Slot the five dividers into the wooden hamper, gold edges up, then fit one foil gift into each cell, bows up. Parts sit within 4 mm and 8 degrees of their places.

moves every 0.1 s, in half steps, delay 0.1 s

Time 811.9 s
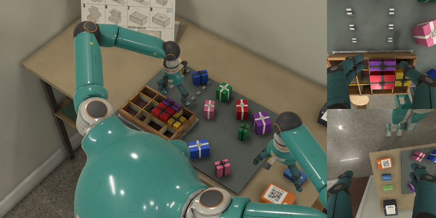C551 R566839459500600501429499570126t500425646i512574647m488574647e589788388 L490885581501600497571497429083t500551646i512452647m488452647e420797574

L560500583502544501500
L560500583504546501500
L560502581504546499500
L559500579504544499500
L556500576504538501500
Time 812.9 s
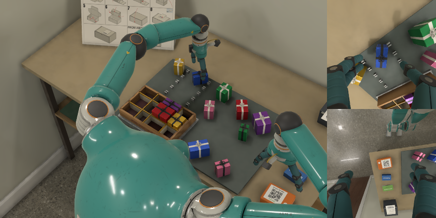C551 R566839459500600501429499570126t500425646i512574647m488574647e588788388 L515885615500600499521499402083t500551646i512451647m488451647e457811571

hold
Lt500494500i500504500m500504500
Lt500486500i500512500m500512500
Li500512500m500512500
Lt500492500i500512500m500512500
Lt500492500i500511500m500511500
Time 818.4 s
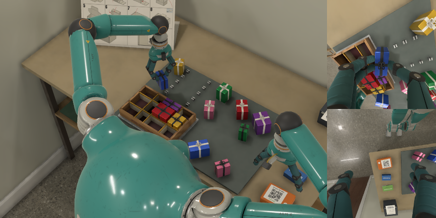C551 R566839459500600501429499570126t500425646i512574647m488574647e589788388 L475876599498599489590507542025t500521645i512479646m488479646e415793573

L449512479498446507500
L465518487497464505500
L484512494497482503500
hold
L500500500
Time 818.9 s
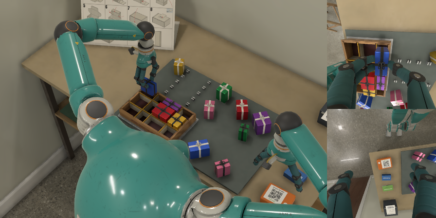C551 R566839459500600501429499570126t500425646i512574647m488574647e589789388 L463880595497599486564512576025t500521645i512479646m488479646e405792570

hold
hold
L500504500498500501500
L498508501496500499500
L498510501
L498510501
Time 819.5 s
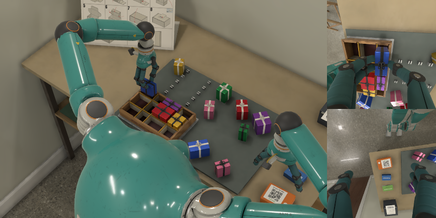C551 R566839459500600501429499570126t500425646i512574647m488574647e589788388 L463881595497599484564514576025t500521645i512479646m488479646e405793570

L499508504
L500504506
L499506502504500499500
L499508496510500497500
L497512490516500498500
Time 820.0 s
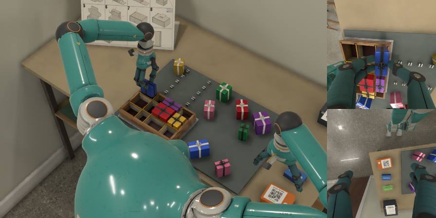C551 R566839459500600501429499570126t500425646i512574647m488574647e589788388 L463883596498599485564513576025t500521645i512479646m488479646e406794570

L498516486519500495500
L499524490513500496500
L498528494506500498500
L501526498502500499500
L500518500
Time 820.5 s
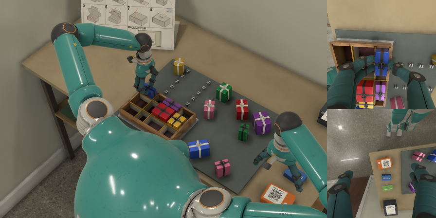C551 R566839459500600501429499570126t500425646i512574647m488574647e589788388 L463888593500600497564502577025t500521645i512479646m488479646e402794569

L500510500
L500506500
hold
hold
hold
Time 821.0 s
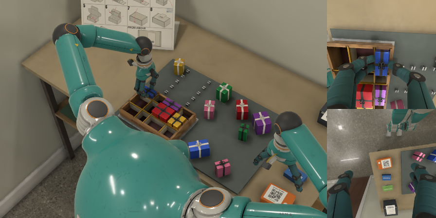C551 R566839459500600501429499570126t500425646i512574647m488574647e589788388 L463891593500600497564502577025t500521645i512479646m488479646e403795570

Lt500494498i500505499m500505499
L500498500t500499500i500501500m500501500
Lt500502500i500499500m500499500
L500494500t500503500i500497500m500497500e504492499
L504478499t500503500i500496500m500496500
L514462498t500507500i500492500m500492500
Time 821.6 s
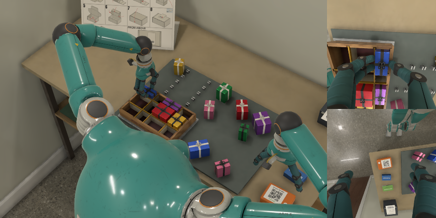C551 R566839459500600501429499570126t500425646i512574647m488574647e589788388 L463890593501600497564502577031t500525645i512477647m488477647e403794570

L545468490500506500500t500511500i500489500m500488500
L580478480500512500500t500510500i500490500
L599490475500520500500
L601496476500526500500
L599498475500530500500e585504516
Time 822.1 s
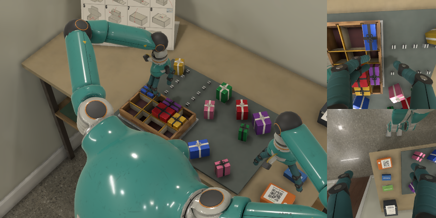C551 R566839459500600501429499570126t500425646i512574647m488574647e588788388 L480884589500600497572502569054t500536645i512465647m488465647e413793572

L599498475502532499500
L599500475502534499500
L601498476501534498500
L599500477501536498500
L599502475502536499500
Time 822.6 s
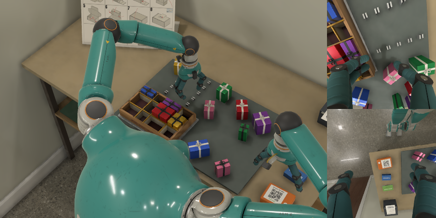C551 R566839459500600501429499570126t500425646i512574647m488574647e589788388 L507883582500600498590501544055t500536645i512465647m488465647e436796574

L599500475502536499500
L599500475502534499500
L601500474502532499500
L599502475502530499500
L597504475502526499500
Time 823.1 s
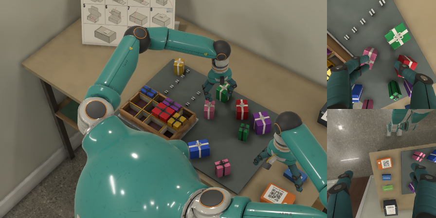C551 R566839459500600501429499570126t500425646i512574647m488574647e589788388 L534883575499600499599501513055t500536645i512465647m488465647e461801569

L591506477502522499500
L572508482502516499500
L547510489501508498500
L522508496
hold
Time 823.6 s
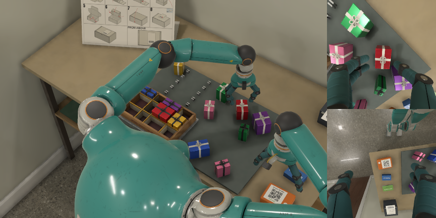C551 R566839459500600501429499570126t500425646i512574647m488574647e589789388 L553885570500600500600500498055t500536645i512465647m488465647e481809558

L501500502
L500500500500500500500
hold
L500502500
L500516500
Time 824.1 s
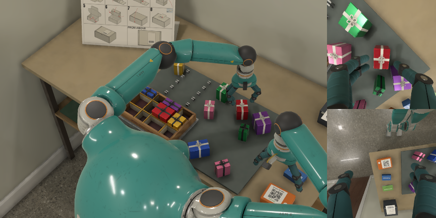C551 R566839459500600501429499570126t500425646i512574647m488574647e589789388 L553885570500600500600500498055t500536645i512465647m488465647e482809558

L499530498
L499536496
L501530498500502500500
L500518500
L500508500
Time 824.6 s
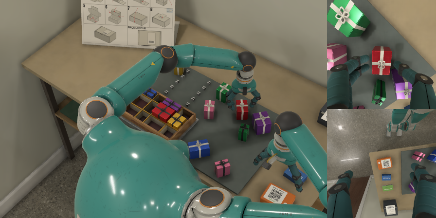C551 R566839459500600501429499570126t500425646i512574647m488574647e589789388 L553892570500600500600500497055t500536645i512465647m488465647e483813557

hold
hold
Lt500496500i500504500m500504500
Lt500495500i500505500m500505500
Lt500495500i500505500m500505500
Lt500495500i500505500m500505500
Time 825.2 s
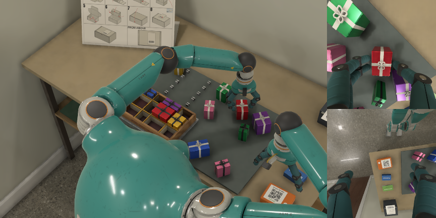C551 R566839459500600501429499570126t500425646i512574647m488574647e589788388 L553893570500600500600500497048t500533646i512468647m488468647e483814557

Lt500495500i500505500m500505500
Lt500495500i500505500m500506500
Lt500499500i500501500m500502500
Lt500495499i500503499m500504499
Lt500490497i500507498m500507498
Lt500486496i500510497m500510497
L500496500
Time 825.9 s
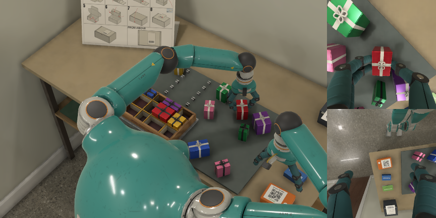C551 R566839459500600501429499570126t500425646i512574647m488574647e589789388 L553893570500600500600500497038t500528645i512473646m488473647e483814557

L498476501t500487496i500510498m500511497
L494452500500498500500
L479428500502494501500e474442518
L463418500502492501500e457428526
L438426501502486499500
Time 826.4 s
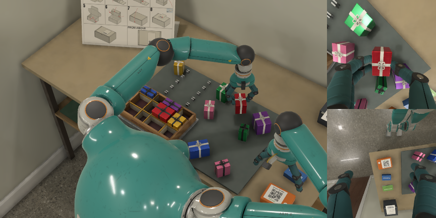C551 R566839459500600501429499570126t500425646i512574647m488574647e589788388 L550881570500600501600500500037t500527645i512473646m488473646e480807559

L415448501502482499500
L403464502502478501500
L399478501502476501500
L396492500504476499500
L394498500504474499500
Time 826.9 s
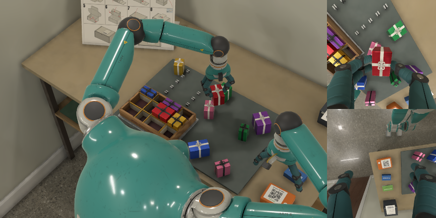C551 R566839459500600501429499570126t500425646i512574647m488574647e589789388 L526870570500600504598499519037t500527645i512473646m488473646e457791569

L394498500504472501500
L394498500504470501500
L396500500504470499500e406480499
L397500502506472498500
L397498502506472498500
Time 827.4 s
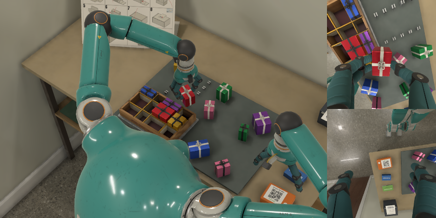C551 R566839459500600501429499570126t500425646i512574647m488574647e589788388 L498870571500600509590496544037t500527645i512473646m488473646e431785572

L394502500504472499500
L394500500504472499500
L394500500506474498500
L394502500506476498500
L396508500503478497500
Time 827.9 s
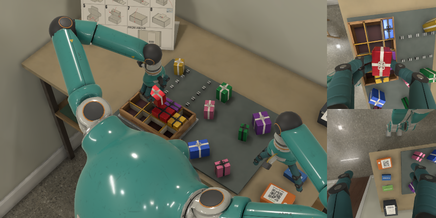C551 R566839459500600501429499570126t500425646i512574647m488574647e588788388 L469870571499599515576491565037t500527645i512473646m488473646e403785567

L401520501503480497500
L409530500504482499500
L438536501502488499500
L471536500500492500500
L492524500
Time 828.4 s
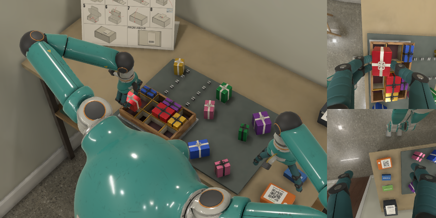C551 R566839459500600501429499570126t500425646i512574647m488574647e588788388 L447877571499599517564488575037t500527645i512473646m488473646e380788555

hold
hold
hold
L498504501
L497508503500502500500
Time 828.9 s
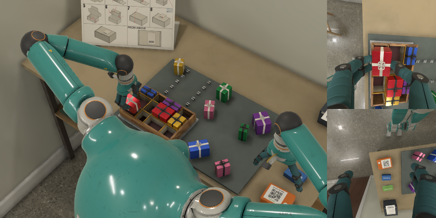C551 R566839459500600501429499570126t500425646i512574647m488574647e588788388 L447879571499599517564488576037t500527645i512473646m488473646e381788555

L499512502
L500512500
L501508496
L500504494498500499500
L499506498494500500500
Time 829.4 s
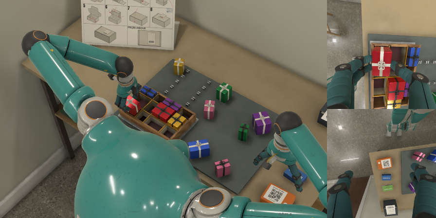C551 R566839459500600501429499570126t500425646i512574647m488574647e588788388 L446882571499599517564488576037t500527645i512473646m488473646e381789556

L497510505487500499500
L499516513481500499500
L499518517477500498500
L499524513483500499500
L499528504491500498500
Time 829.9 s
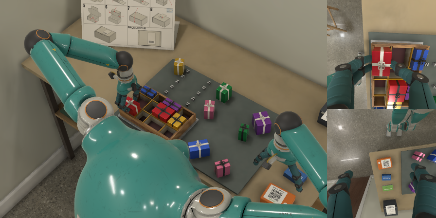C551 R566839459500600501429499570126t500425646i512574647m488574647e588788388 L446886573500600502564499577037t500527645i512473646m488473646e383789557

L500526500
L500518500
L500510500
L500506500
hold
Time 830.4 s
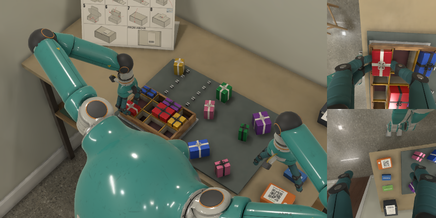C551 R566839459500600501429499570126t500425646i512574647m488574647e588788388 L446891573500600499564500577037t500527645i512473646m488473646e386791560

hold
Lt500491497i500508498m500508498
L500500500t500497499i500503499m500503499
Lt500501500i500499500m500499500
L500494500t500502500i500497500m500498500
L503478497t500502500i500496500m500496500
L512462490500504500500t500503500i500496500m500496500
L539464468500516500500t500505500i500495500m500494500
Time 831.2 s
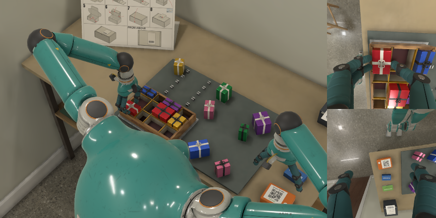C551 R566839459500600501429499570126t500425646i512574647m488574647e589788388 L447888573501600499564500576043t500530645i512470646m488470646e385790559

L566478446500532500500t500505500e545490529
L579490434498544501500m500497500e573490540
L583494433500552500500e582492542
L580498430500560500500e594496540
L580500430498564499500
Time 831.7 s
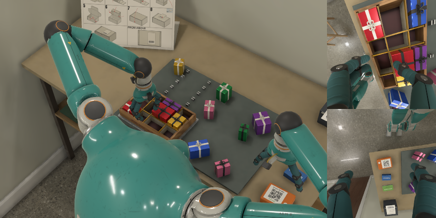C551 R566839459500600501429499570126t500425646i512574647m488574647e589788388 L465883558500600500588500548052t500535645i512466646m488466646e398788566

L583500431498568499500
L583498433499572498500
L581500432499574498500e617500511
L581500432499574498500e617498503
L581500432499574498500e616502493
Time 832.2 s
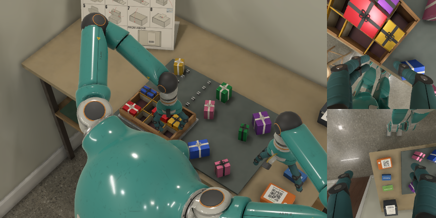C551 R566839459500600501429499570126t500425646i512574647m488574647e589789388 L486883539500600499599500483053t500535645i512466646m488466646e428788573

L579502432500572500500e614506485
L581500432499570498500e610506476
L581500432499570498500
L581500432499566498500
L581498434501560498500
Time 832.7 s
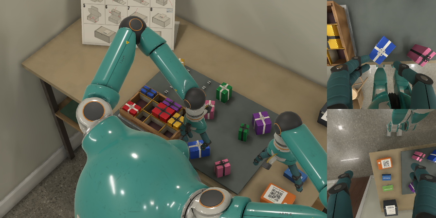C551 R566839459500600501429499570126t500425646i512574647m488574647e589788388 L508884521499600500567500426053t500535645i512466646m488466646e459789568

L579500432501552498500
L575500435499544498500
L559500450500532500500e561508458
L542500465500520500500e541502468
L520500482499510498500
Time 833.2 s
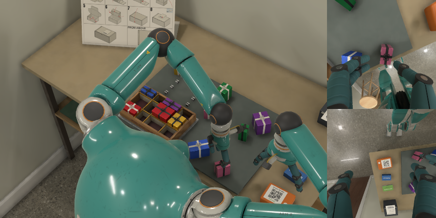C551 R566839459500600501429499570126t500425646i512574647m488574647e589788388 L527884505499600500532501405053t500535645i512466646m488466646e481793556

hold
L500500500
hold
L501504502t500496500i500504500m500504500
L501516502m500505500
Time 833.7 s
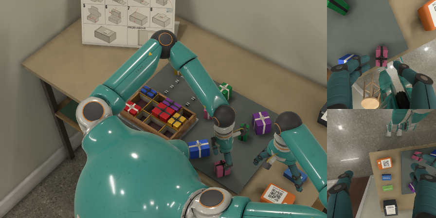C551 R566839459500600501429499570126t500425646i512574647m488574647e589788388 L529884503500600500529500404052t500535645i512466646m488466646e484793554

L503530503t500499500i500501500m500501500
L501534502t500494499i500504499m500504499
L500530500t500498500i500501500m500501500
L499518498t500494499i500505499m500505499
Lt500499500i500501500m500501500
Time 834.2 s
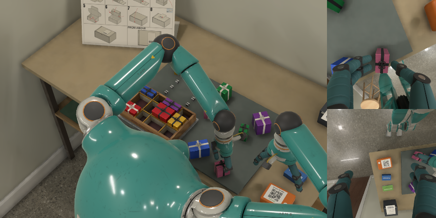C551 R566839459500600501429499570126t500425646i512574647m488574647e589788388 L529890504500600500529500404043t500530645i512470646m488470646e485798553

Lt500501501i500500501m500500501
hold
Lt500497501i500503501m500503501
Lt500495500i500505500m500505500
Lt500495500i500505500m500506500
Lt500495500i500505500m500506500
Lt500495500i500505500m500506500
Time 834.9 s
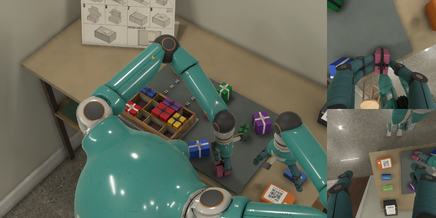C551 R566839459500600501429499570126t500425646i512574647m488574647e589788388 L529891503500600500529500404035t500526646i512474647m488474647e485798553

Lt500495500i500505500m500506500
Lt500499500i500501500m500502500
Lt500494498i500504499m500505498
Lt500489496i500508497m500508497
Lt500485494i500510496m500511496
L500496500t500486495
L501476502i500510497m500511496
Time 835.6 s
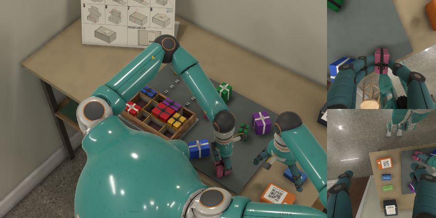C551 R566839459500600501429499570126t500425646i512574647m488574647e589788388 L529891504500600500529500404026t500522645i512479646m488479647e485798553

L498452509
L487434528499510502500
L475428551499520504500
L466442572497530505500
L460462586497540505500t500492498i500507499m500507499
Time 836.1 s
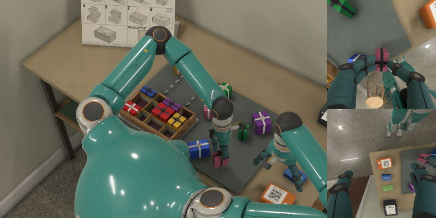C551 R566839459500600501429499570126t500425646i512574647m488574647e589788388 L526878509499600500522500402014t500515643i512483645m488484645e477790558

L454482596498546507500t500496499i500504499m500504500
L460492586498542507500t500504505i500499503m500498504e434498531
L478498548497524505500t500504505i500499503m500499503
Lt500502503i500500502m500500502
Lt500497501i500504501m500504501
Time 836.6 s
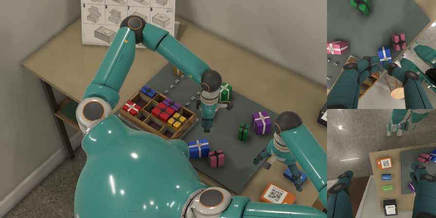C551 R566839459500600501429499570126t500425646i512574647m488574647e588788388 L516872530494600497489497401006t500511645i512488646m488488646e460788567

L500500500500500500500t500495500i500505500m500505500
Lt500500501i500499500m500499500
L500506500500480500500t500513500i500489500m500488500
L499518498502452499500t500520500i500481500m500482500
L498526499502434501500t500524500i500479500m500475500
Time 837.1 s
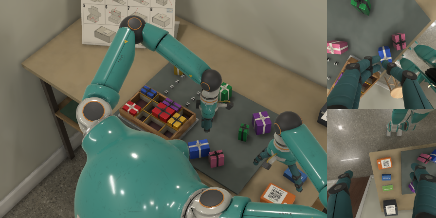C551 R566839459500600501429499570126t500425646i512574647m488574647e589788388 L516873530494600497494497400006t500511646i512488647m488489647e460789567

L498526499502428501500t500527500i500476501m500476501
L496522499502428499500t500526500i500474500m500474500e502500499
L495520497502428499500t500518499e501496498
L493518498502426499500m500489499
L493518496504426499500
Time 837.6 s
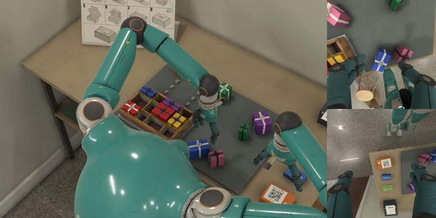C551 R566839459500600501429499570126t500425646i512574647m488574647e589788388 L516879529496600496556499417078t500549646i512454647m488454648e460790567

L490520494504426501500
L490516494504426501500
L488514493504426499500e500494500
L483512490503426497500e498492499
L478510489503430497500e496494499
